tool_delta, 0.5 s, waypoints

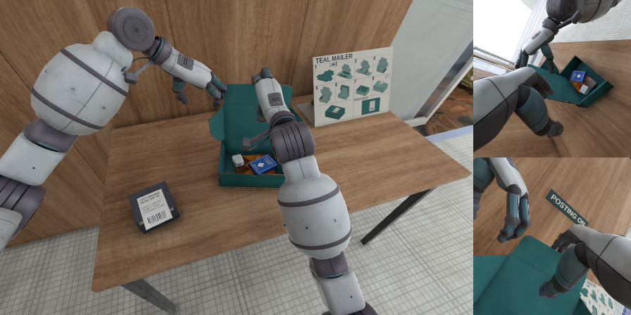R 69 376 591, -11 60 79, -8 -80 59, 96, tips 21 0 153, 30 116 155, 6 116 154. L -112 370 578, 1 92 38, -100 -1 4, 76, tips 21 -10 153, 30 -106 155, 6 -107 154. Base. Head 2 48. Camera 1450, 0 74 67, 100 0 0

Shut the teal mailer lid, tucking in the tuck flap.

R513436450500500500501t500500500i500500500m500500500 L500499500500500500501t500500500i500500500m500500500 B500500500
